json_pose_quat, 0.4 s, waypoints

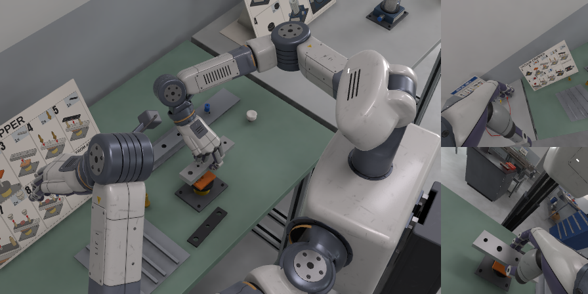R 456 -149 128, -2 -5 -100, -98 19 1, 34, tips 15 23 124, 23 71 125, 6 72 125, -10 42 56, -22 42 51. L 433 341 548, 0 0 -100, -100 0 0, 96, tips 15 12 123, 21 -106 124, 4 -106 125, -13 -107 122, -28 -104 102. Base. Camera -26 794 1435, 27 -58 -76, -87 -49 6
{"right": {"position": [0.456, -0.149, 0.128], "rotation": [0.024, 0.636, -0.771, 0.015], "gripper": 0.034, "thumb": [0.015, 0.023, 0.124], "index": [0.023, 0.071, 0.125], "middle": [0.006, 0.072, 0.125], "ring": [-0.010, 0.042, 0.056], "little": [-0.022, 0.042, 0.051]}, "left": {"position": [0.433, 0.341, 0.548], "rotation": [0.000, 0.707, -0.707, 0.000], "gripper": 0.096, "thumb": [0.015, 0.012, 0.123], "index": [0.021, -0.106, 0.124], "middle": [0.004, -0.106, 0.125], "ring": [-0.013, -0.107, 0.122], "little": [-0.028, -0.104, 0.102]}, "base": [0.000, 0.000, 0.000]}

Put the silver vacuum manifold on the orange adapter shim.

{"right": {"position": [0.455, -0.149, 0.109], "rotation": [0.024, 0.636, -0.771, 0.016], "gripper": 0.019, "thumb": [0.018, 0.055, 0.113], "index": [0.022, 0.054, 0.121], "middle": [0.006, 0.056, 0.119], "ring": [-0.010, 0.042, 0.057], "little": [-0.021, 0.042, 0.051]}, "left": {"position": [0.432, 0.341, 0.548]}}
